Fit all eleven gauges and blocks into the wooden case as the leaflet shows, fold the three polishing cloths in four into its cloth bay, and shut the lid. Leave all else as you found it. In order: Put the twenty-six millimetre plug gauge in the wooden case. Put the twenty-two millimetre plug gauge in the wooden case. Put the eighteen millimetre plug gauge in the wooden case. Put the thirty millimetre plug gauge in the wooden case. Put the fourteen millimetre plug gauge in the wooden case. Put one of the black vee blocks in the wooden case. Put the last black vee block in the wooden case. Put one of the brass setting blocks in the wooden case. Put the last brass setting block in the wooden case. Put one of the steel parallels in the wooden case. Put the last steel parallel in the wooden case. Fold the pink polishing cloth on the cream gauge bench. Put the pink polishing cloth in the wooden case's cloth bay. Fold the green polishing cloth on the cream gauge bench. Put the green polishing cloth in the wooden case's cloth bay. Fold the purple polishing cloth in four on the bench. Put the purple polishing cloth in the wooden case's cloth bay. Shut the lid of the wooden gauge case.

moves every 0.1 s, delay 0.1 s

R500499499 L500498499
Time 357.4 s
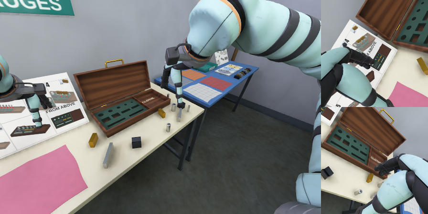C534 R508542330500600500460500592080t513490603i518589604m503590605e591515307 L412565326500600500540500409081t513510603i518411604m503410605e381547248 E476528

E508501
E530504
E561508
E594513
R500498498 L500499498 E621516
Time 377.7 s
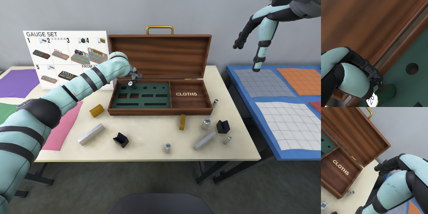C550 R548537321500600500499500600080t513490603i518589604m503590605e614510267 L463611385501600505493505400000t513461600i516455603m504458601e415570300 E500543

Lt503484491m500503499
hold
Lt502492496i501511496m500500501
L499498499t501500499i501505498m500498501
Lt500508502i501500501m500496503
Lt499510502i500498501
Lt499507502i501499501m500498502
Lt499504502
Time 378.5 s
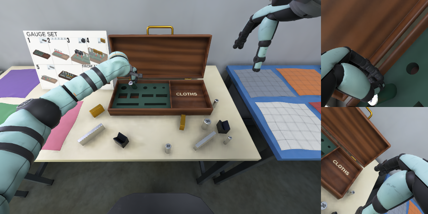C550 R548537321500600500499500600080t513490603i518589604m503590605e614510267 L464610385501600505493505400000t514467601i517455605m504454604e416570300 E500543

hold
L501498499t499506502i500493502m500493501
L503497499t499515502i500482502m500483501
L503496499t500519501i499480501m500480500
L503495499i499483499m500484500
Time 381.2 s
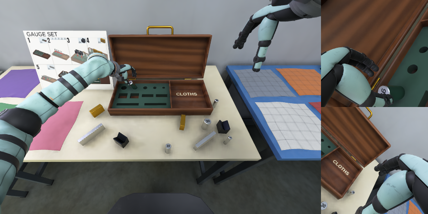C550 R548537321500600500499500600080t513490603i518589604m503590605e614510267 L460605383519597516458522412046t513490604i517431605m504432606e403573293 E500543

L493498496505514495500
L493499497505514495500
L493501497505513495500
L497505498504510496500
L502510500503505498500
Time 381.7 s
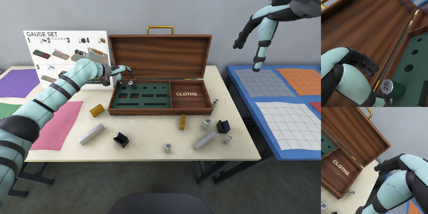C550 R548537321500600500499500600080t513490603i518589604m503590605e615510267 L456605382533593519440536428046t513490604i517431605m504432606e401577290 E500543

L505512501501502500500
L505511501
L504508500
L502505500
hold
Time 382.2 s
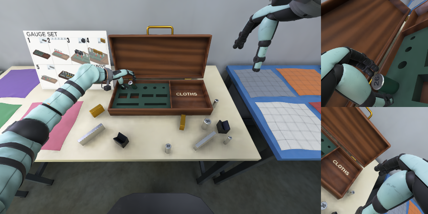C550 R548537321500600500499500600080t513490603i518589604m503590605e614510267 L458611383535592519437538432046t513490604i517431605m504432606e405581291 E500543

hold
hold
Lt500494500i500505500m500505500
hold
Lt500494500i500505500m500506500
Lt500495500i500505500m500506500
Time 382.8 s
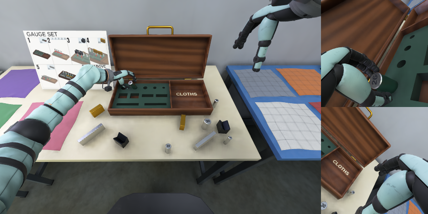C550 R548537321500600500499500600080t513490603i518589604m503590605e614510267 L458612383535592519437538432038t513486604i517435605m504436606e405581291 E500543

Li500505500m500506500
Lt500496500i500505500m500506500
Lt500496500i500506500m500506500
Lt500496500i500506500m500506500
Lt500496500i500506500m500506500
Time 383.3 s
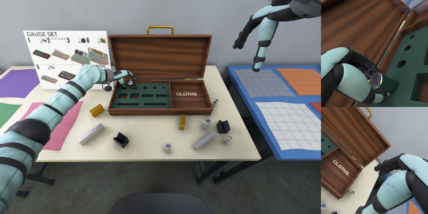C550 R548537321500600500499500600080t513490603i518589604m503590605e615510267 L458612383535592519437538432024t513480604i517442606m504444606e405581291 E500543

Lt500496500i500501499m500501499
Lt499500500i500502499m500502499
Lt500496499i500505499m500503499
Lt500493498i500509498m500505499
Lt501490497i500510497m500505498
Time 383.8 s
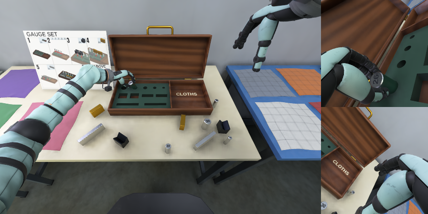C550 R548537321500600500499500600080t513490603i518589604m503590605e614510267 L458612383535592519437538432021t513478604i518443606m503447606e405581291 E500543

hold
Li499509498
hold
hold
L500498499499500502500
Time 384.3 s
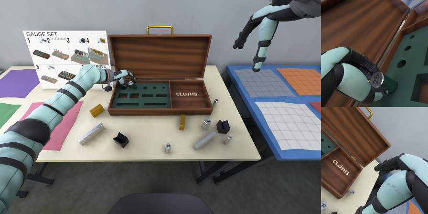C550 R548537321500600500499500600080t513490603i518589604m503590605e614510267 L458612383535592519437538432019t513477604i518444606m503448605e405581291 E500543

L501498499498500504500
L502497500497500506500
L503497501497500507500
L504497500496500507500
L504496500496500508500
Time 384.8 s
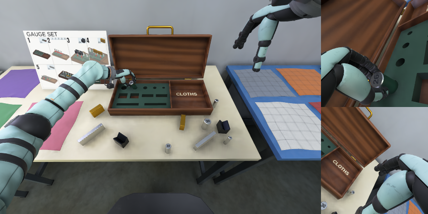C550 R548537321500600500499500600080t513490603i518589604m503590605e614510267 L459612384526595514434529431019t513478604i517444606m503448605e407578293 E500543

L503496500496500509500
L503496501496500508500
L503496501496500508500
L503496500496500508500
L504497500496500507500t500490498m500502500
